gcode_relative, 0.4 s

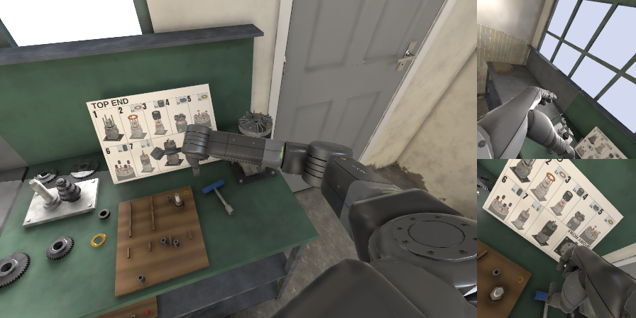R 562 -206 917, 0 0 -100, 96 -27 0, 14, tips 18 26 107, 17 67 108, 7 43 74, -10 40 66, -21 39 59. L 281 352 1432, 71 -55 -43, -63 -78 -3, 96, tips 15 12 123, 21 -106 124, 4 -106 125, -13 -107 122, -28 -104 102. Base. Head -34 45. Camera 58 -44 1474, 58 -39 -71, -55 -83 0

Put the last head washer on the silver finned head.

T1 G91 G1 X0.8 Y38.8 Z-67.7 A0.1 B0.0 C11.2 S14.5
T2 G91 G1 X0.0 Y0.4 Z-0.1
